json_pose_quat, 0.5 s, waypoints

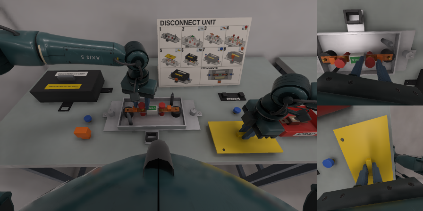R 330 -303 38, 0 0 -100, -100 -2 0, 13. L 443 66 59, 0 2 -100, 24 97 2, 36. Base. Head 0 50. Camera 106 0 458, 64 0 -77, 0 -100 0
{"right": {"position": [0.330, -0.303, 0.038], "rotation": [0.001, 0.713, -0.701, 0.002], "gripper": 0.013}, "left": {"position": [0.443, 0.066, 0.059], "rotation": [0.001, -0.120, -0.993, -0.009], "gripper": 0.036}, "base": [0.000, 0.000, 0.000], "head": [-0.001, 0.873]}

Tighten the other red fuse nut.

{"right": {"gripper": 0.000}, "left": {"rotation": [-0.003, 0.451, -0.893, -0.010]}}
